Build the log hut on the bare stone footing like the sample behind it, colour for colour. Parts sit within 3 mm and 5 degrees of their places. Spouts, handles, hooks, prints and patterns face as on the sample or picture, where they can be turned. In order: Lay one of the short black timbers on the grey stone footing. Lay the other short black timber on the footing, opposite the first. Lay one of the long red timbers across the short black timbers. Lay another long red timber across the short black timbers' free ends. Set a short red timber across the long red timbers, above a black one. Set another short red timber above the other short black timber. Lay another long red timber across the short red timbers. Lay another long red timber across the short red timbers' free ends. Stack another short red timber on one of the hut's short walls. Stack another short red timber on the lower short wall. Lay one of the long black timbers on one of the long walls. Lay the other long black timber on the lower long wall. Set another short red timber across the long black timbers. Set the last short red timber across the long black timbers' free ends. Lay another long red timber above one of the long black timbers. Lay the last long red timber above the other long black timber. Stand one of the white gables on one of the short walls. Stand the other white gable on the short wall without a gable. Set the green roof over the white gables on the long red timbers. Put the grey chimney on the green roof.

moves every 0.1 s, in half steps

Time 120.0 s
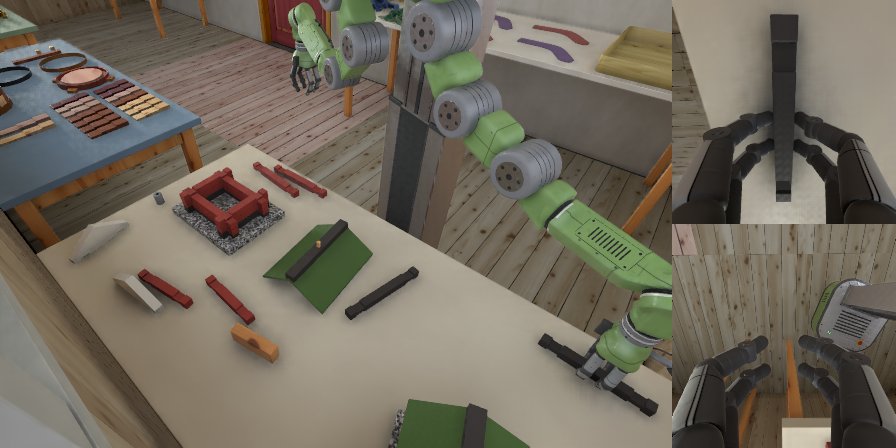C545 R470664603500600500577500436033t519475646i518524646m482524647r482476647e504619537 L634687333500600500430500428020t518517647i518481646m482483647r482518647e592607396

L496472505t500501500i500501500r500501499
L484446508t500496498i500506498m500508497r500491497
L465420516501498498500t500491496i500512495m500515494r500484494
L438404527t500487495i500517493m500520492r500480492
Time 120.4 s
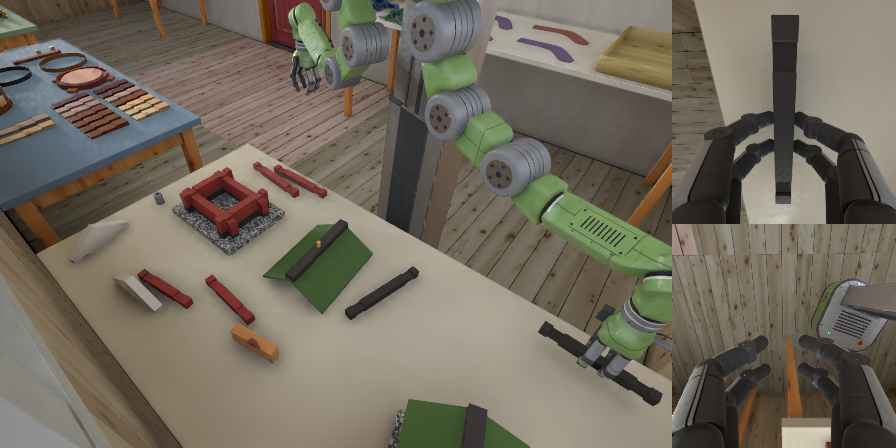C545 R470664602500600500577500436033t519475646i518524646m482524647r482476647e504619537 L629675335501600500431500428017t518516646i518483646m482484646r482516646e588608399

L413404539r500481493
L394422547r500482493
L385444549502500501500m500519493
R500498500 L382470549
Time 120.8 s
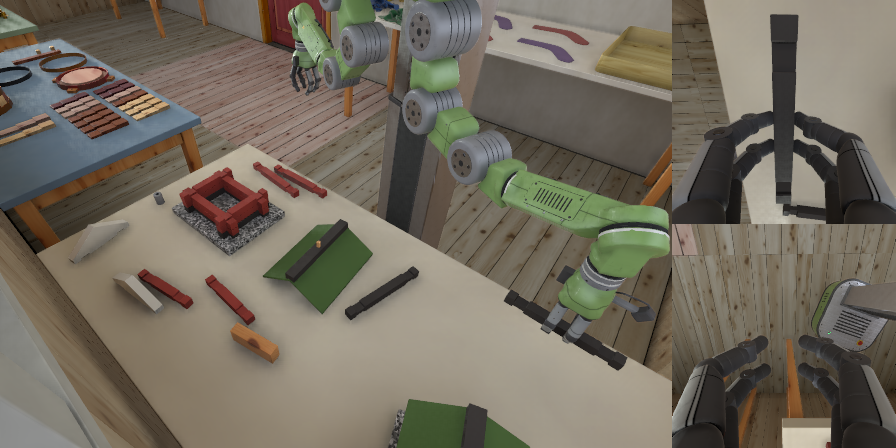C545 R470664603500600500577500436033t519475646i518524646m482524647r482476647e504619537 L607660344501600499431500428016t518516646i518483646m482484646r482516646e575611411

L384488551503498502500
L385498549
L383500548
L382498547502498501500
